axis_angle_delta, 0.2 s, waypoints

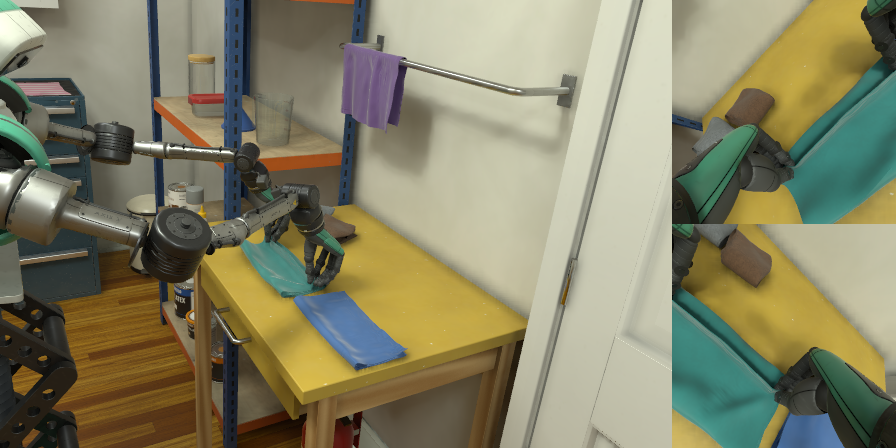R 645 -132 889, -21 -2 -98, 97 15 -21, 0, tips 14 42 125, 20 53 126, 4 50 126, -13 47 121, -28 49 109. L 640 98 891, -20 2 -98, -97 13 20, 0, tips 14 -41 125, 22 -52 126, 4 -51 126, -12 -47 122, -27 -49 109. Base. Camera 75 -1188 1515, 47 80 -38, 88 -48 7

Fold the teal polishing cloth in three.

right position: 0.4 0.0 0.0; thumb: 0.1 -0.8 -0.1; index: 0.1 1.1 0.1; middle: 0.0 1.3 0.0; ring: 0.0 1.4 0.1; little: -0.3 1.6 0.2
left position: 0.4 0.1 0.0; rotation: 0.88 -0.46 -0.13 0.1; thumb: 0.1 0.7 -0.1; index: 0.0 -1.2 0.1; middle: 0.0 -1.3 0.0; ring: -0.1 -1.4 0.1; little: -0.2 -1.4 0.1
base: 0.0 0.0 0.0
